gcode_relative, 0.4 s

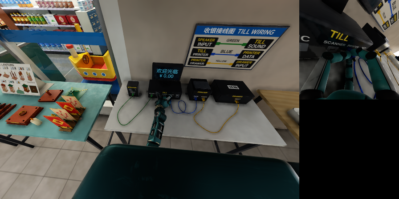R -81 -638 860, -58 -79 -18, -81 57 13, 1, tips 0 -3 146, 10 6 151, -10 6 150. Base. Head -85 50. Camera 37 -71 1488, 6 -64 -76, -100 -9 0

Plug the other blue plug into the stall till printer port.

G91 G1 X0.8 Y9.3 Z5.0 A-0.1 B0.3 C-0.4 S0.0
M100 (thumb) 0.0 -9.9 6.1
M100 (index) 26.0 13.0 18.1
M100 (middle) -25.6 13.0 17.7
